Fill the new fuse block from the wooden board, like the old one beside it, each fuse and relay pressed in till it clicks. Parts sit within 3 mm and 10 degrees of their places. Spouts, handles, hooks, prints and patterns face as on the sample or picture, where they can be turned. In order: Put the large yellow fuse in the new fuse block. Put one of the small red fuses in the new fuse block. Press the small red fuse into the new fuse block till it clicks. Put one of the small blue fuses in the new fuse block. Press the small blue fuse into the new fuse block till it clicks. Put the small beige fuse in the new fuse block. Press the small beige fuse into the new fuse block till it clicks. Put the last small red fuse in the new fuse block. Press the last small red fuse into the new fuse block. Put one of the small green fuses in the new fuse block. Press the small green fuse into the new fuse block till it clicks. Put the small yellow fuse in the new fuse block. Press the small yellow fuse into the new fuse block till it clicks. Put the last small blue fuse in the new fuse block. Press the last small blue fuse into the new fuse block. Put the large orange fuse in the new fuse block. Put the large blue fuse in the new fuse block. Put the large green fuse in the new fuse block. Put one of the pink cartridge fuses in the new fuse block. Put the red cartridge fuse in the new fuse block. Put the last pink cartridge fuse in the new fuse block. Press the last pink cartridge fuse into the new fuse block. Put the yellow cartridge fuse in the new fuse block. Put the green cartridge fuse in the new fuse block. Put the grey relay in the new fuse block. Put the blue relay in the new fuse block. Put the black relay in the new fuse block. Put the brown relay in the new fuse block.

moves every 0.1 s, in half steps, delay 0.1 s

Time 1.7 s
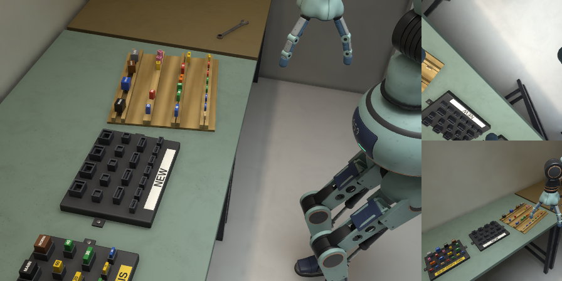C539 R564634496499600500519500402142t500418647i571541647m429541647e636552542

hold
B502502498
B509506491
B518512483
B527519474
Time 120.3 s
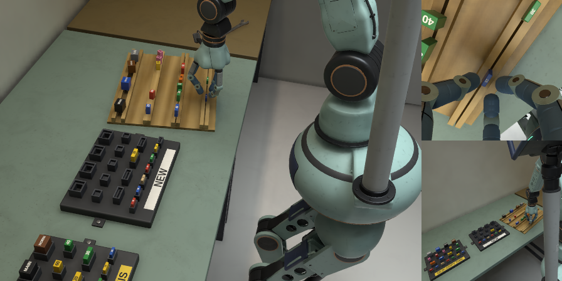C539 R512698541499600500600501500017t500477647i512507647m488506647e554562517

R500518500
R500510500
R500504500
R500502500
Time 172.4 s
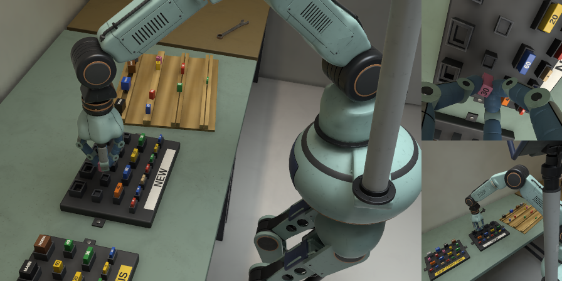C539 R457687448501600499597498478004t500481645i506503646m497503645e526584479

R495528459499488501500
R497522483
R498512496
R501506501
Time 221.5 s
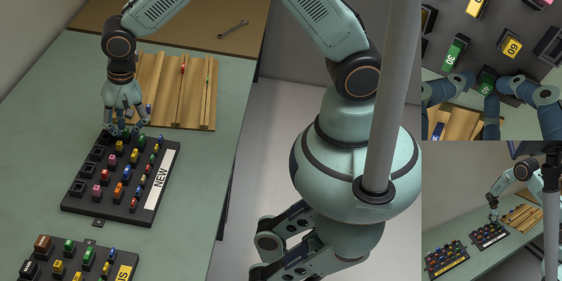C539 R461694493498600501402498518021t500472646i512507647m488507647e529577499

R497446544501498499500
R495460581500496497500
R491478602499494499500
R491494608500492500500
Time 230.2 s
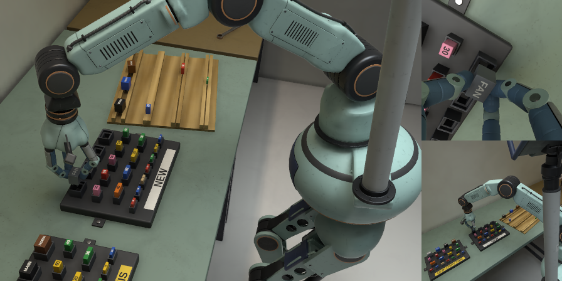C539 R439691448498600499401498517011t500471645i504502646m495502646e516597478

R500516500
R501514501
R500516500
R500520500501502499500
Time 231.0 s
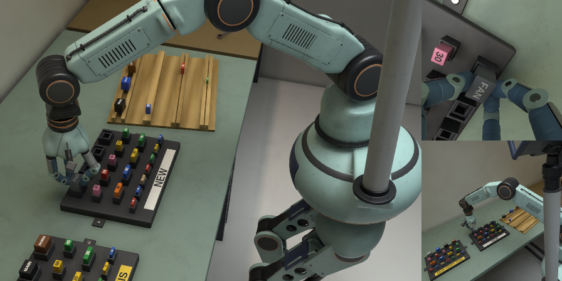C539 R439695448498600499402498517010t500471645i504503646m495503646e515599477

R499524499
R500516500
R500508500
R500502500
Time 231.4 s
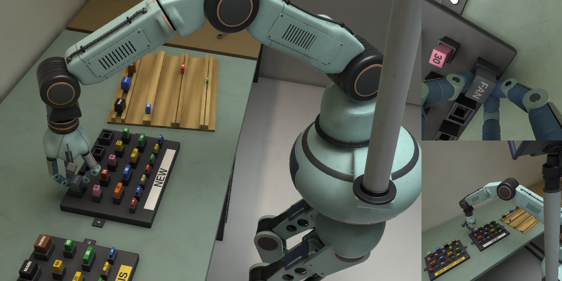C539 R440696448498600499401498517010t500471645i504503646m495503646e515599477

R500500500
R499500501
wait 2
R500500500t500491500i495498495m505498495
Rt500486500i507504501m493504501
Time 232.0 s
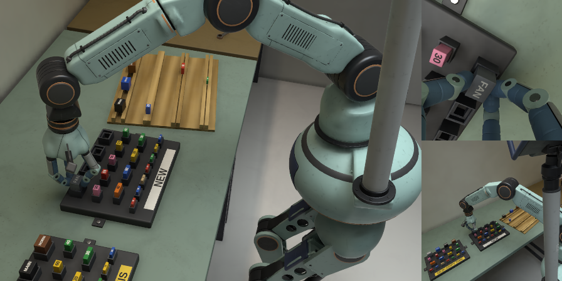C539 R439696448498600499401498517011t500471645i504502646m495502646e515599477

R500500500t500482500
Rt500489500i506504501m495504501
Rt500500501
Rt500506501
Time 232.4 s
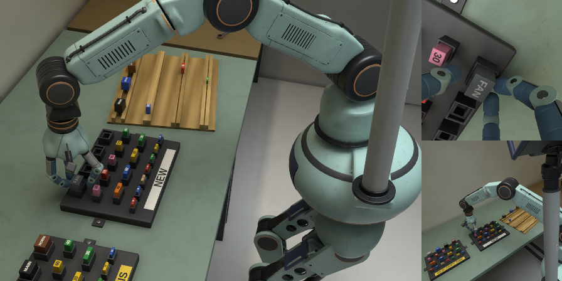C539 R439696448498600499401498517031t500454645i511506646m489506647e515599477

hold
Rt500503501
hold
hold
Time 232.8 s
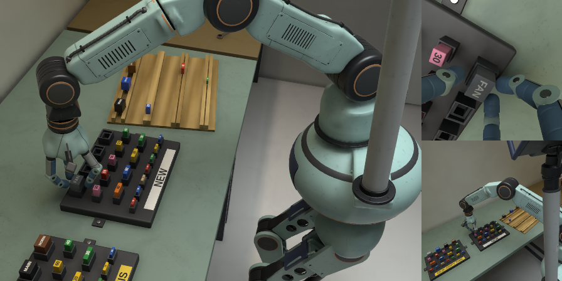C539 R439696448498600499401498517028t500461647i512507646m489507647e515599477

hold
R500494500
R500486500
R501464501
R502446510500506500500
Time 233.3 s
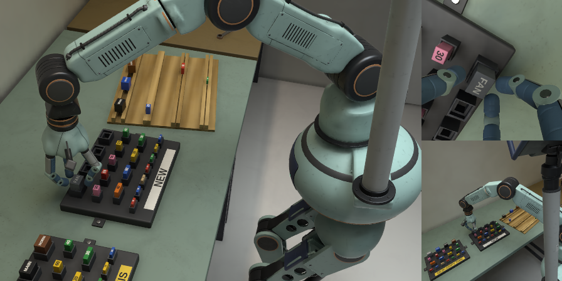C539 R439692448498600499401498517028t500461647i512507646m489507647e516597478

R508446538500526500500
R513460568499548499500
R516478582499564499500
R516492585500572497500
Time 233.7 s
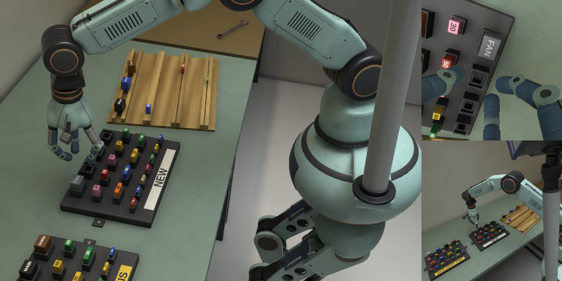C539 R441683459498600499409499542028t500461647i512507646m489507647e520590483

R516498582500576497500
R516500582501578499500
R516500582500576500500
R516500585500576500500
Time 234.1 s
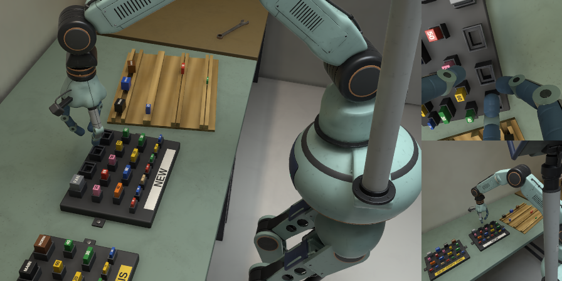C539 R445683479498600499453500589028t500461647i512507646m489507647e524583493

R515500583501576499500
R515500583500576497500
R516502582499574499500
R516500582500576500500
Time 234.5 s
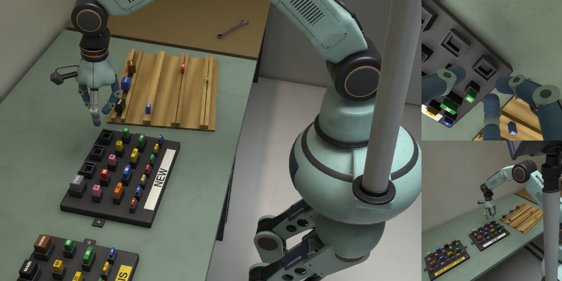C539 R448683498499600499509501600028t500461647i512507646m489507647e526580501

R517500583501576499500
R517500583501576499500
R515500583501576499500
R516500582500576500500
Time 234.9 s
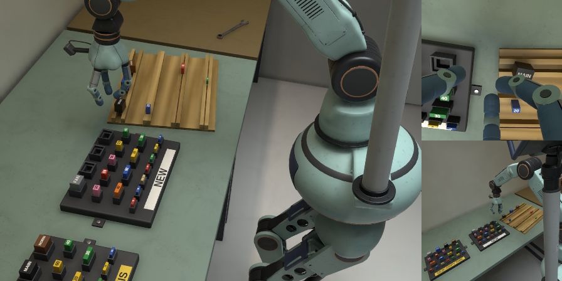C539 R452683516499600499563501578028t500461647i512507646m489507647e528578509

R516500582500576500500
R516500582501574499500
R515500583501576499500
R514504580501574499500
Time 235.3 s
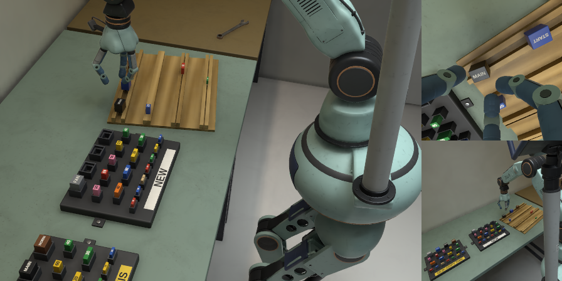C539 R455683535499600499595501530028t500461647i512507646m489507647e530578516

R514518577501562499500
R513532568500548500500
R508542544501528501500
R503544520503510500500
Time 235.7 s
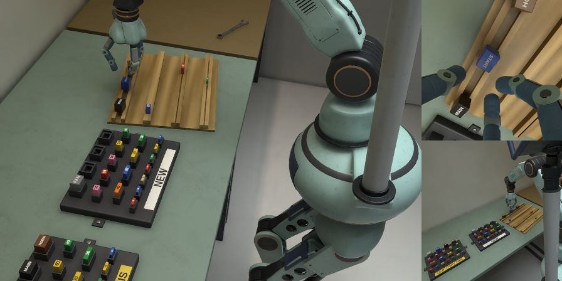C539 R458688548499600499600501494028t500461647i512507646m489507647e529581522

R500532503501502499500
R500516500500500500500
hold
hold
